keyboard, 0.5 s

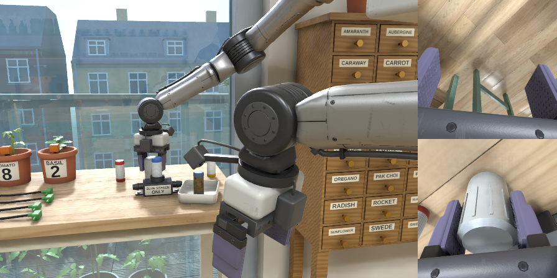R -174 282 1014, 0 100 1, 96 0 -27, 48. L 56 219 404, -11 98 17, 69 -5 72, 94. Base. Camera 331, 0 19 98, 100 1 0

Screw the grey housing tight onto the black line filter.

R> r20 w1 q10 x10
